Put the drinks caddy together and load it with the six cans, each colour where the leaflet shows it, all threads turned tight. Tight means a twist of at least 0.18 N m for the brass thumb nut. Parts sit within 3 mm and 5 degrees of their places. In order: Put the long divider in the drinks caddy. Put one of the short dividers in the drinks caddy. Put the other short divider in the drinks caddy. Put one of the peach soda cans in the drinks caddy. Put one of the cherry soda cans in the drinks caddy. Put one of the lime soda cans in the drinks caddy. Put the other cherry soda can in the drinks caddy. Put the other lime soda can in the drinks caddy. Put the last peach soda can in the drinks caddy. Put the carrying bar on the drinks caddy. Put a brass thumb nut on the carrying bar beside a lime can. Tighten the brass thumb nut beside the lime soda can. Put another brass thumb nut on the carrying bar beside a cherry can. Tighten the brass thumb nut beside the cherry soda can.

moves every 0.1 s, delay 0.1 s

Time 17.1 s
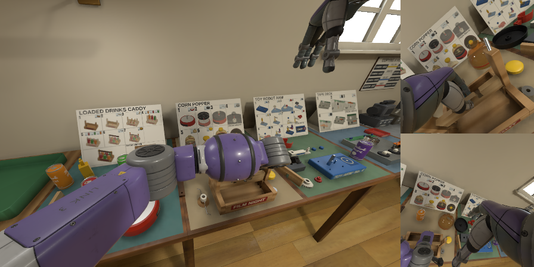C530 R564504328500600500518500598096t515488623i521606624m504606625r487607622e598504261 L546603340498600498519499402008t515467624i521444625m504444625r487445621e478553299 E510530

L500506500
L500504500
hold
L500500500
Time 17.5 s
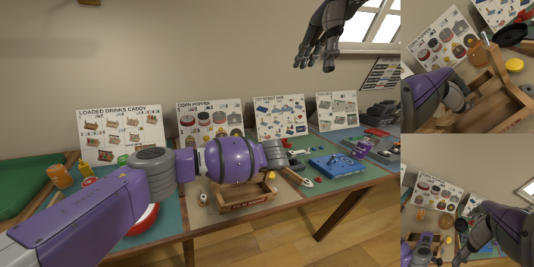C530 R564504328500600500518500598096t515488623i521606624m504606625r487607622e598504261 L546605340498600498519499402008t515467624i521444625m504444625r487445621e478555299 E510530

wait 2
L500501500
L501503500
L501505500
L500505500
L499506500
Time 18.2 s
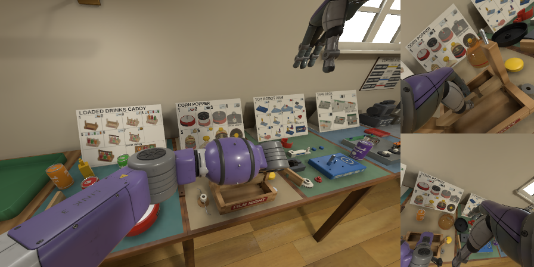C530 R564504328500600500518500598096t515488623i521606624m504606625r487607622e598504261 L547607340498600498519499402008t515467624i521444625m504444625r487445621e479555298 E510530

L499506500
L500506500
L500506500
L500506500
